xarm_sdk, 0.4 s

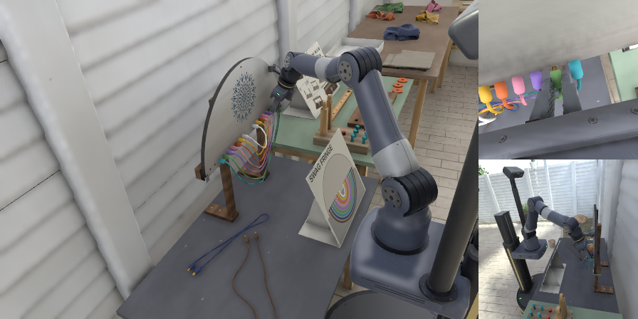R 612 -326 342, 43 0 -90, -1 -100 0, 13. Base. Camera 28 868 1040, 45 -69 -57, -87 -48 -10
arm.set_servo_cartesian([611.7, -326.5, 341.7, -179.7, -25.6, -0.5])
arm.set_gripper_position(99)
base.move(0.0, 0.0, 0.0)

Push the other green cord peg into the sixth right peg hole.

arm.set_servo_cartesian([621.5, -326.3, 342.6, -179.8, -25.9, -0.5])
arm.set_gripper_position(0)
base.move(-0.1, 0.0, 0.0)
